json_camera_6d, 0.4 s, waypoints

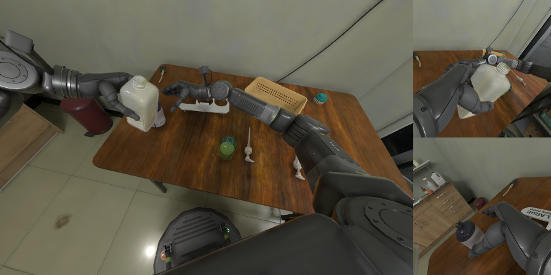R -156 -156 563, -84 53 12, -42 -77 48, 96, tips 15 -13 123, 21 101 126, 4 106 126, -13 107 122, -28 104 102. L -166 -84 370, 71 61 35, -42 76 -49, 59, tips 18 -8 124, 20 -82 125, 3 -82 125, -13 -81 122, -28 -79 109. Base. Head -17 48. Camera 503, 5 -55 -84
{"right": {"position": [-0.156, -0.156, 0.563], "rotation": [-0.342, -0.355, -0.870, -0.416, -0.773, 0.478], "gripper": 0.096, "thumb": [0.015, -0.013, 0.123], "index": [0.021, 0.101, 0.126], "middle": [0.004, 0.106, 0.126], "ring": [-0.013, 0.107, 0.122], "little": [-0.028, 0.104, 0.102]}, "left": {"position": [-0.166, -0.084, 0.370], "rotation": [0.566, -0.204, -0.799, -0.421, 0.762, -0.492], "gripper": 0.059, "thumb": [0.018, -0.008, 0.124], "index": [0.020, -0.082, 0.125], "middle": [0.003, -0.082, 0.125], "ring": [-0.013, -0.081, 0.122], "little": [-0.028, -0.079, 0.109]}, "base": [0.000, 0.000, 0.000], "head": [-0.304, 0.837]}

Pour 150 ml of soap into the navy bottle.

{"right": {"position": [-0.156, -0.156, 0.562], "rotation": [-0.342, -0.354, -0.870, -0.416, -0.774, 0.478], "gripper": 0.096, "thumb": [0.015, -0.013, 0.123], "index": [0.021, 0.105, 0.125], "middle": [0.004, 0.107, 0.126], "ring": [-0.013, 0.107, 0.122], "little": [-0.029, 0.104, 0.103]}, "left": {"position": [-0.144, -0.009, 0.424], "rotation": [0.389, -0.326, -0.862, -0.418, 0.771, -0.480], "gripper": 0.045, "thumb": [0.018, -0.049, 0.115], "index": [0.020, -0.059, 0.121], "middle": [0.004, -0.070, 0.123], "ring": [-0.013, -0.077, 0.121], "little": [-0.027, -0.077, 0.109]}, "base": [0.000, 0.000, 0.000], "head": [-0.304, 0.837]}
